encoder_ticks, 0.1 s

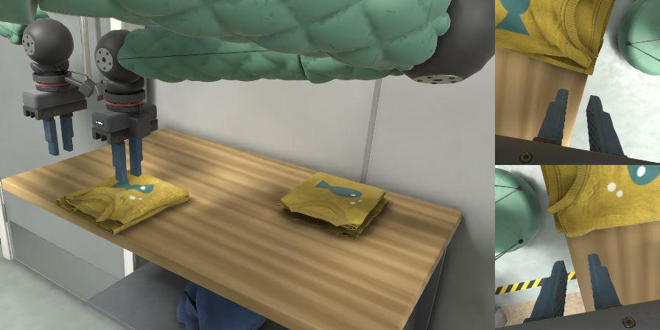R joints 80 38 -103 130 71 -81 4, 520 -49 946, 1 0 -100, 100 1 1, 24. L joints 93 47 -117 134 72 -71 0, 517 148 947, 1 0 -100, -100 -1 -1, 22. Torso joints 783. Base. Camera -13 -658 1283, 78 51 -37, 56 -82 5
2963,2475,877,3525,2857,1131,2097,24,3106,2580,712,3569,2870,1246,2049,22,783,0,0,2048

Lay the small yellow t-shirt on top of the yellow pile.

2973,2477,889,3499,2881,1131,2063,24,3116,2577,721,3541,2904,1246,2013,22,783,0,0,2048
